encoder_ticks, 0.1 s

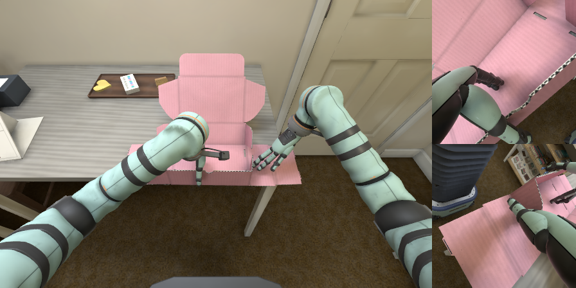R joints 44 32 -18 90 115 -134 -19, 488 -202 830, 7 -25 -97, -28 93 -26, 23, tips 47 87 62, 22 118 85, 5 128 86. L joints 49 20 -40 106 83 -140 113, 443 44 832, -35 0 -94, -94 0 35, 81, tips 14 6 103, 17 -88 104, 3 -90 105. Torso joints 218. Base. Head 0 43. Camera 154 -1 1334, 61 0 -79, 0 -100 0
2551,2417,1847,3075,3359,519,1829,23,47,87,62,22,118,85,5,128,86,2600,2277,1592,3258,2997,460,3332,81,14,6,103,17,-88,104,3,-90,105,218,0,0,2048,2047,2539

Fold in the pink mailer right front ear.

2601,2368,1823,3015,3351,499,1781,24,47,87,62,22,120,82,2,129,85,2598,2276,1594,3246,3005,464,3326,81,14,6,103,18,-90,104,3,-89,107,218,0,0,2048,2046,2539
